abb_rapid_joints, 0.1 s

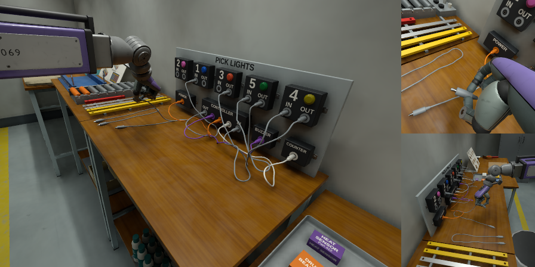R joints -10 87 29 24 -62 -14, 601 198 121, -23 24 -94, 91 41 -11, 0, tips 16 37 105, 19 56 103, 7 32 69, -8 28 63, -17 31 56. Torso joints 693. Base. Camera 257 -513 390, 61 64 -46, 74 -67 6
MoveAbsJ [-10.3,87.4,28.6,24.5,-61.6,-13.8], vmax, fine, tool0;
g_MoveTo 0.0;
Set_thumb [15.7,37.0,104.8];
Set_index [19.5,56.4,102.5];
Set_middle [7.0,31.8,69.2];
Set_ring [-8.2,28.3,63.4];
Set_little [-17.1,31.0,55.7];
Set_torso [692.6];
Set_base [0.0,0.0,0.0];

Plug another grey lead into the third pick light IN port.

MoveAbsJ [-9.2,88.3,27.1,17.6,-56.8,2.5], vmax, fine, tool0;
Set_thumb [21.7,63.8,82.8];
Set_index [25.4,33.7,82.8];
Set_middle [6.9,31.9,69.5];
Set_ring [-8.7,28.4,62.4];
Set_little [-16.3,31.1,55.8];
Set_base [-0.1,0.0,0.0];
